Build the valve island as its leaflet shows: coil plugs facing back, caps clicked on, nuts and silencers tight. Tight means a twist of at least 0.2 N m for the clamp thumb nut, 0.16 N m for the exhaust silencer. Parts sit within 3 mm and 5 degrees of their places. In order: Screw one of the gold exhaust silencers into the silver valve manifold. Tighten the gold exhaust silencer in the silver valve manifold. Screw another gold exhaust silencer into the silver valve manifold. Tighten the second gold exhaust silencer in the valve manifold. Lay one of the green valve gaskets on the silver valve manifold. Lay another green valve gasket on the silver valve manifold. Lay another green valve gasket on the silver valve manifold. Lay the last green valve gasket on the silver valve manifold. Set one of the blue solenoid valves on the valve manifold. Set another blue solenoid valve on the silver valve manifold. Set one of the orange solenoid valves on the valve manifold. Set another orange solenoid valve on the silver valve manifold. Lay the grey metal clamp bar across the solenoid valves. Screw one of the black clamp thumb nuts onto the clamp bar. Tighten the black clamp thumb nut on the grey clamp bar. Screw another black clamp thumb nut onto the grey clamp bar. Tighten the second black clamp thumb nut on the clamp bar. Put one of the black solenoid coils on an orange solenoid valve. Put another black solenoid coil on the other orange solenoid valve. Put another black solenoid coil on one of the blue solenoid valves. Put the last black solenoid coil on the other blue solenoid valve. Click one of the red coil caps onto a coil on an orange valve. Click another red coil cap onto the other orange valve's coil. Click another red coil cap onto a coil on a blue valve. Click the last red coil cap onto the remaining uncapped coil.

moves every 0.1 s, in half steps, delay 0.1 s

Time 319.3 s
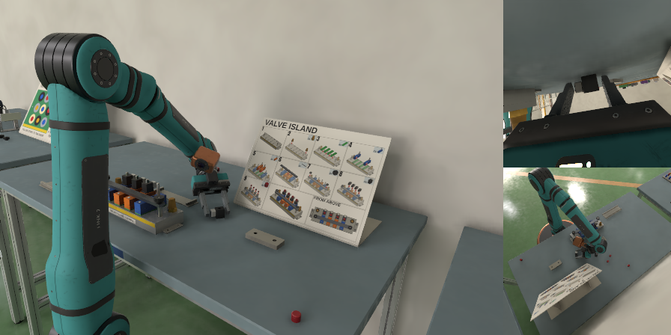C518 R474611488529557423594500535052

R500432498504496501500
R502426498508488503500
R506440501515474507500
R509466504524456513500
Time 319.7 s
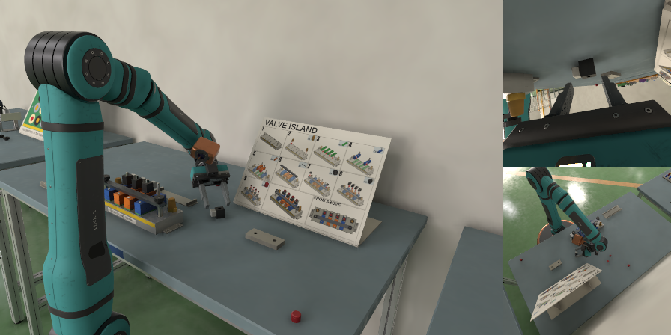C518 R475602488531559426592500539052

R511488504531440520500
R509500506536428527500
R509504508537422531500
R504504509534420535500
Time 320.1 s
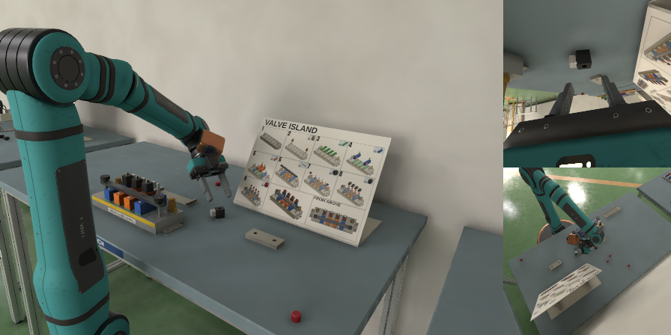C518 R476600489543574449575502566052

R502504509532418538500
R501504508527418542483
R499504506522418545500
R497502504516418548500
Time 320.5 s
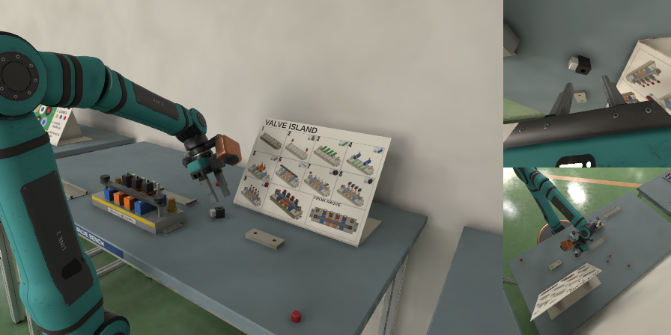C518 R477601490540590481539502592036

R496502501511418549500
R494500499505420548500
R494498497502426545500
R492498497497436538500
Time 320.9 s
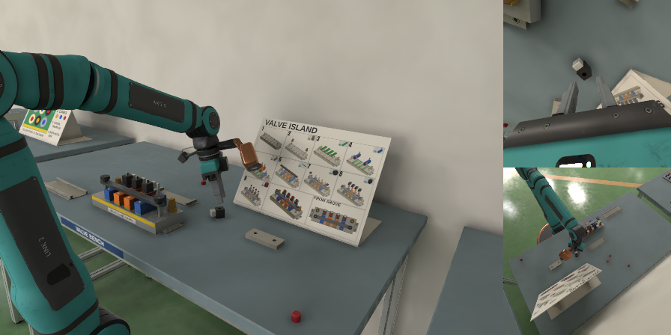C518 R476602490518598500495501600035

R495498495497448530500
R497498495496464520500
R499498496498480512500
R498502498499490506500
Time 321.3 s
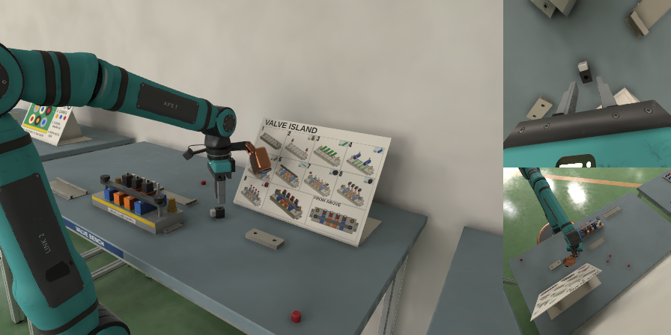C518 R476602490502600501467500595035

R498512498
R498518498
R498520498
R498514498
